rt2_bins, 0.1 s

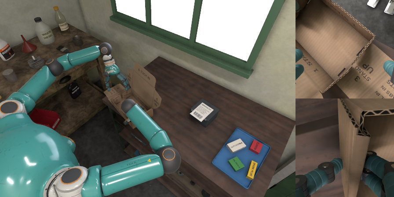R 541 -113 861, 41 6 -91, 17 98 14, 5, tips 0 -10 144, 12 13 146, -12 12 146. L 572 110 942, -18 -39 -91, -43 86 -28, 112, tips 0 63 146, 12 -65 147, -12 -66 147. Base. Camera 111 -556 1735, 48 45 -75, 64 -76 -4

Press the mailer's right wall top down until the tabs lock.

0 128 128 128 128 128 128 255 128 128 128 128 128 128 128 128 128 130 121 129 133 118 115 54 128 121 128 128 133 128 128 133 128 128 128 128
